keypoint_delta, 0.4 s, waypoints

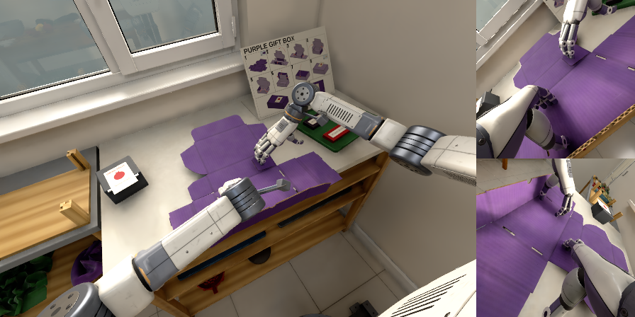R 106 564 546, 9 100 4, -90 10 -43, 96, tips 15 -37 106, 21 130 107, 5 130 108, -13 132 104, -31 125 83. L -40 573 353, 1 100 1, 30 1 -95, 71, tips 14 -2 124, 21 -86 126, 4 -91 125, -12 -91 121, -28 -93 108. Base. Camera 1440, -7 72 69, 100 9 0

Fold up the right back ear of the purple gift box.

R491500500499500503500500501t500500500i500500500m500501500r501500500l500500500 L499514500498498501500500492t502497501i500496500m500501500r500500500l500500500 B500500500
